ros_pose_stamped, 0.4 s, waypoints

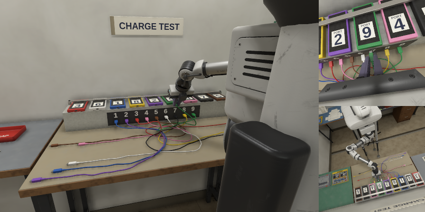R 818 -140 119, 57 -9 -82, -16 -99 0, 11. Base. Camera 54 271 410, 87 -36 -33, -38 -92 0
pose: {position: {x: 0.8177, y: -0.1401, z: 0.1191}, orientation: {x: 0.951, y: -0.075, z: 0.300, w: 0.023}}
gripper: {position: 0.0109}
base: {forward: 0.0000, left: 0.0000, turn_left: 0.000}

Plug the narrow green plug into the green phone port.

pose: {position: {x: 0.8273, y: -0.1418, z: 0.1186}, orientation: {x: 0.951, y: -0.075, z: 0.300, w: 0.023}}
gripper: {position: 0.0000}
base: {forward: 0.0000, left: -0.0001, turn_left: 0.000}
